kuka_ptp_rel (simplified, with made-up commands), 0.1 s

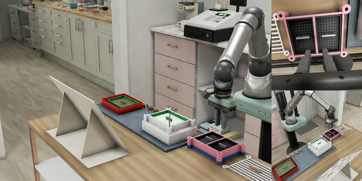R joints -28 37 -4 85 3 58 23, 570 248 114, 0 -1 -100, 0 -100 1, 26. Torso joints 467. Base. Camera 1654 1273 771, -52 -79 -33, -83 56 -2

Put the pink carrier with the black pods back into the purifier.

PTP_REL {A1 0.06, A2 0.83, A3 0.06, A4 0.28, A5 0.05, A6 -1.14, A7 -0.05}
